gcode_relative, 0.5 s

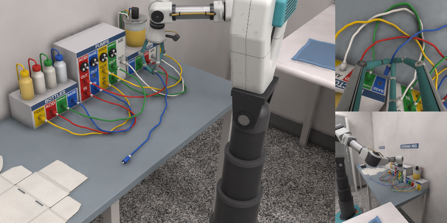R 551 -444 841, 9 -2 -100, 26 97 1, 4, tips 0 -8 201, 9 6 200, -1 8 197. Base. Camera -275 1092 1795, 37 -75 -55, -89 -46 3

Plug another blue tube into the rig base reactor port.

G91 G1 X25.3 Y-2.9 Z-17.3 A-0.2 B-0.3 C2.7 S0.0
